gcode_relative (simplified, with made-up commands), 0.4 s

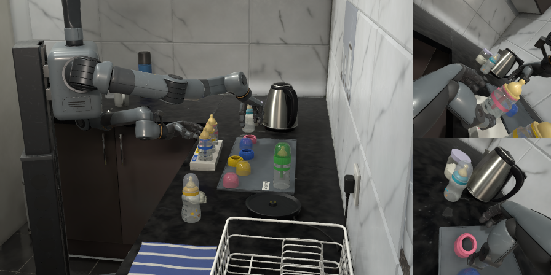R 734 69 98, -1 1 -100, 86 51 0, 72, tips 17 3 123, 28 91 125, 6 91 125, -13 41 67. L 504 51 74, 90 -36 -26, -37 -93 0, 64, tips 17 -6 124, 27 -87 125, 6 -87 125, -13 -40 67. Base. Camera 137 -1927 727, 19 93 -32, 98 -20 -1

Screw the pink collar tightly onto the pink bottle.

T1 G91 G1 X0.7 Y0.3 Z-19.9 A0.0 B0.0 C0.0 S71.9
T2 G91 G1 X0.0 Y0.0 Z0.0 A0.0 B0.0 C0.0 S63.9
